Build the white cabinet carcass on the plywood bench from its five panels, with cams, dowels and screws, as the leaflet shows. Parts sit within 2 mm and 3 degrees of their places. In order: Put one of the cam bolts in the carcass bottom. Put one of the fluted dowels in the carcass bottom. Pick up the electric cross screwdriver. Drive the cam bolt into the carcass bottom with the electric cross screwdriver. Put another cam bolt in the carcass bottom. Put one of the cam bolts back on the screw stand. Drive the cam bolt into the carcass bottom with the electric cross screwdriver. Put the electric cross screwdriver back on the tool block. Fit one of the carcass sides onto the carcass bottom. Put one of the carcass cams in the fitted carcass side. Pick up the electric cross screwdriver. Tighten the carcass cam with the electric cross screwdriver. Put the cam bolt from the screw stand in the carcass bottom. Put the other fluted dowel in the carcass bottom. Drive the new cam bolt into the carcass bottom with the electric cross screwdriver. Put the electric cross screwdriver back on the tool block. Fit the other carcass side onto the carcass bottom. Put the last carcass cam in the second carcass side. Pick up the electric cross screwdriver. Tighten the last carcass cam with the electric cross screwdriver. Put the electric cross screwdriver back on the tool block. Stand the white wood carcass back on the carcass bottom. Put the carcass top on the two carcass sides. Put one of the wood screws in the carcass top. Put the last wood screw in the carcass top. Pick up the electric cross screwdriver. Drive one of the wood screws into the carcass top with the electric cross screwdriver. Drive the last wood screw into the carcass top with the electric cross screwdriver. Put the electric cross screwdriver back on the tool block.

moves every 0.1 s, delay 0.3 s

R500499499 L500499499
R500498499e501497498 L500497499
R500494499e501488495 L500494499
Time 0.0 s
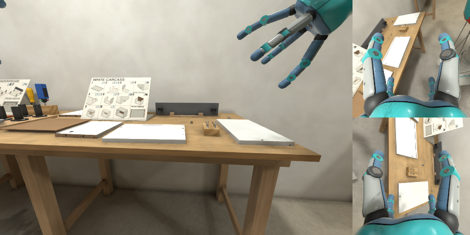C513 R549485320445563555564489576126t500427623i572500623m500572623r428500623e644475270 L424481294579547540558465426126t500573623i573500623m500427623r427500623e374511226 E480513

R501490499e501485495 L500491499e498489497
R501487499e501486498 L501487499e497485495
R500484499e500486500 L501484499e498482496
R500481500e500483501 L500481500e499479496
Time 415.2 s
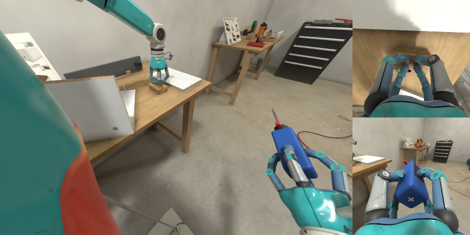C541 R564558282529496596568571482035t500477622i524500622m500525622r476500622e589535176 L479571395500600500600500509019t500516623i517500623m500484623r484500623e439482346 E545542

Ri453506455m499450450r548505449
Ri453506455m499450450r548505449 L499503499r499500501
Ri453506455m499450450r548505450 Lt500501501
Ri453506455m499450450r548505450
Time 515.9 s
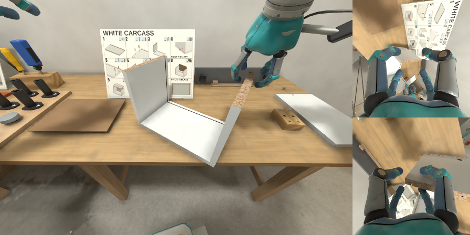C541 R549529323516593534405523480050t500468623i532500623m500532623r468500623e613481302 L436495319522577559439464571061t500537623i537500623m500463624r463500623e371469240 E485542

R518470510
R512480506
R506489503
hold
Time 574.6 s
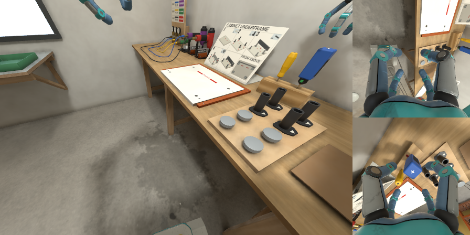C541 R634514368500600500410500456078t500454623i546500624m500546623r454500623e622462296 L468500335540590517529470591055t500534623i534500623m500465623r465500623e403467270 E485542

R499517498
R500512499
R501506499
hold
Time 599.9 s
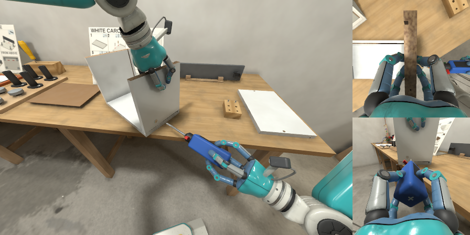C541 R526572290423500564545571554035t500476622i523500622m500524622r475500622e609520285 L491540333528590534595469503018t500515622i517500623m500483622r484500622e417485274 E485542

Ri453502454m498452450r549502450
Ri453502454m498452449r549502449
R500499503i453502454m498452449r549502449
Ri453502454m498452449r549502449
Ri453502454m498452450r549502450
R501499501i453502454m498452450r549502450
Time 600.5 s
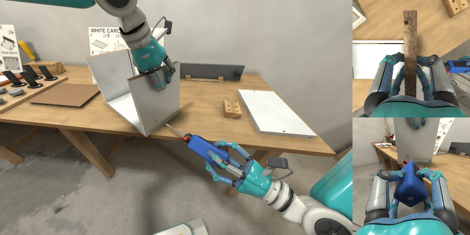C541 R526572291423500564545571554035t500476622i523500622m500524622r475500622e609520285 L491540333528590534595469503018t500515622i517500623m500483622r484500622e417485274 E485542

Ri453502454m498452450r549502450
R500499501i453502454m498452449r549502449
R496499502501500501500i453502454m498452449r549502449
R492500503501500502500i453502454m498452449r549502449
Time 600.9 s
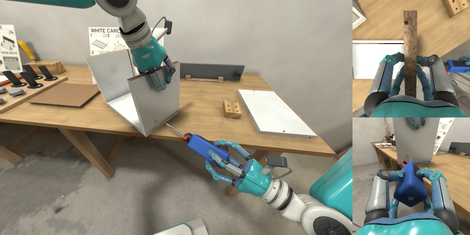C541 R526572291423500564545571554035t500476622i523500622m500524622r475500622e609520285 L491540333528590534595469503018t500515622i517500623m500483622r484500622e417485274 E485542

R490500504501500503500i453502454m498452449r549502449
R489500504502500502500i453502454m498452449r549502449
R492500504i453502454m498452449r549502449
R497499502500500501500i453502454m498452449r549502449
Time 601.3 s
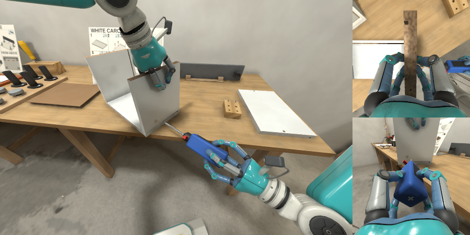C541 R524573292423499564545571555035t500476622i523500622m500524622r475500622e608521285 L491540333528590534595469503018t500515622i517500623m500483622r484500622e417485274 E485542

Ri453502454m498452449r549502449
Ri453502454m498452449r549502449
Ri453502454m498452449r549502449
R498499499i453502454m498452449r549502449
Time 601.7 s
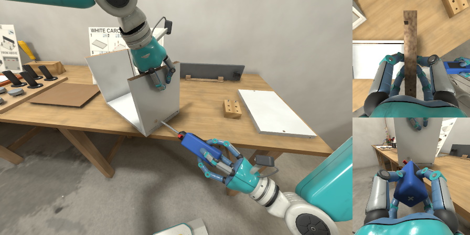C541 R521573293423496564543571556035t500476622i523500622m500524622r475500622e605522285 L491540333528590534595469503018t500515622i517500623m500483622r484500622e417485274 E485542

R495499498i453502454m498452449r549502449
R493499497i453502454m498452449r549502449
R493498497i453502454m498452449r549502449
R493498499i453502454m498452449r549502449
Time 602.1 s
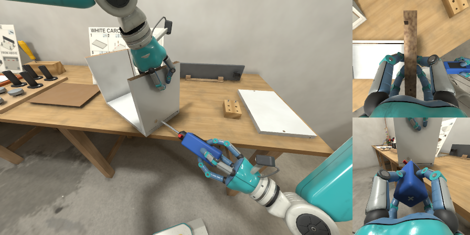C541 R521573292423496564543571556035t500476622i523500622m500524622r475500622e605523285 L491540333528590534595469503018t500515622i517500623m500483622r484500622e417485274 E485542

R494499501i453502454m498452449r549502449
R497499502i453502454m498452449r549502449
Ri453502454m498452449r549502449e497499503
Ri453502454m498452449r549502449
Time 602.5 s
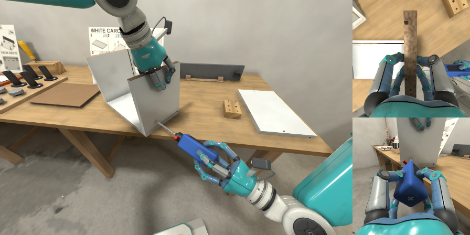C541 R518573291423496564543571556035t500476622i523500622m500524622r475500622e604524284 L491540333528590534595469503018t500515622i517500623m500483622r484500622e417485274 E485542

Ri453502454m498452449r549502449
Ri453502454m498452449r549502449
R499499501i453502454m498452449r549502449
R497499502i453502454m498452449r549502449
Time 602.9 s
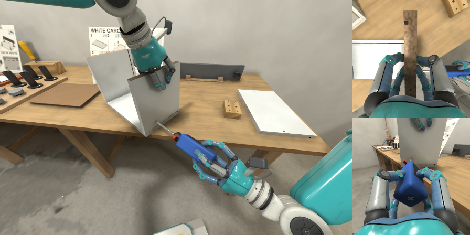C541 R517573291423496564543571556035t500476622i523500622m500524622r475500622e603524285 L491540333528590534595469503018t500515622i517500623m500483622r484500622e417485274 E485542

R497500504i453502454m498451449r549502450
R497499504i453502454m498451449r549502450
R496499504i453502454m498452450r549502450
Ri453502454m498452450r549502450
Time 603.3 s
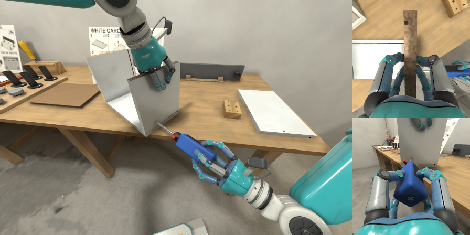C541 R517573292423496564543571556035t500476622i523500622m500524622r475500622e602524285 L491540333528590534595469503018t500515622i517500623m500483622r484500622e417485274 E485542

R497498503i453502454m498452450r549502450
R498498502500500500500i453502454m498452450r549502450
Ri453502454m498452450r549502450
Ri453502454m498452450r549502450
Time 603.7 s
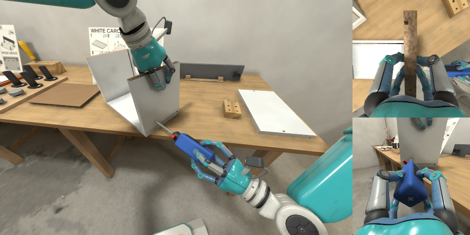C541 R516573292423496564543571556035t500476622i523500622m500524622r475500622e602524285 L491540333528590534595469503018t500515622i517500623m500483622r484500622e417485274 E485542

Ri453502454m498452450r549502450
R496498504i453502454m498452450r549502450
R495498506i453502454m498452450r549502450
R494498507i453502454m498452451r549502450
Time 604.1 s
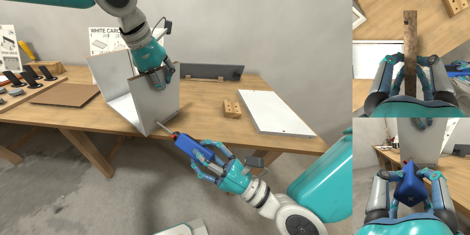C541 R516573292423496564543571556035t500476622i523500622m500524622r475500622e602524285 L491540333528590534595469503018t500515622i517500623m500483622r484500622e417485274 E485542

R493498506i453503455m498452451r549502451
Ri453503455m498452451r549502451
Ri453503455m498452451r549502451
R496498505i453503454m498452450r549502450
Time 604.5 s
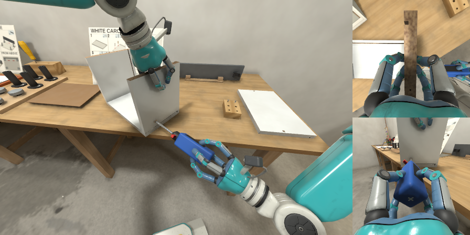C541 R516573293423496564543571556034t500476622i523500622m500524622r475500622e601524285 L491540333528590534595470502018t500515622i517500623m500483622r484500622e417485274 E485542

Ri453503454m498452450r549502450
Ri453503455m498452451r549502451 L501512498
Ri453503454m498452451r549502450
Ri453503455m498452451r549502451
